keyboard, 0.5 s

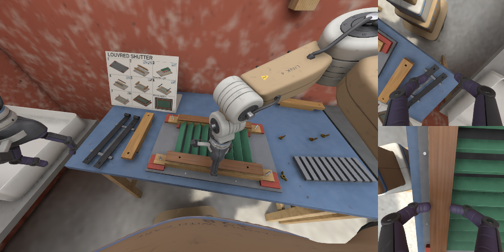R 93 466 211, 0 100 0, 15 0 99, 33, tips 0 -27 131, 0 23 129. L -388 342 171, 0 100 0, -85 0 -52, 53, tips 0 35 146, 0 -35 146. Base. Camera 529, 0 76 65, 100 0 0

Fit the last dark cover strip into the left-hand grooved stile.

R> d1 f5 s1 x15
